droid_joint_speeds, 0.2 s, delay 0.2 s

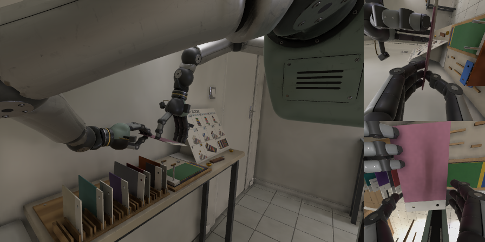R joints 112 19 -119 109 -49 11 -90, 483 5 1008, 3 24 -97, 2 -97 -24, 107, tips 0 -63 144, 23 62 147, 0 61 146, -23 61 146. L joints 60 47 -87 82 -11 50 53, 572 56 1007, 2 -99 -10, -1 10 -99, 0, tips 0 9 144, 23 -5 146, 0 -6 146, -23 -7 146. Torso joints 799. Base. Camera 28 496 1166, 63 -77 -14, -77 -64 5

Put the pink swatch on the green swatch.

[-0.08, 0.00, -0.02, -0.03, 0.06, -0.05, -0.04, 0.25, 0.000, -0.027, 0.000, 0.000, -0.018, 0.000, 0.000, -0.009, 0.000, 0.000, -0.012, 0.000, 0.00, 0.00, 0.00, 0.01, 0.00, -0.01, 0.00, 1.00, 0.000, 0.000, 0.000, 0.000, 0.000, 0.000, 0.000, 0.000, 0.000, 0.000, 0.000, 0.000, 0.000, 0.000, 0.000, 0.00]
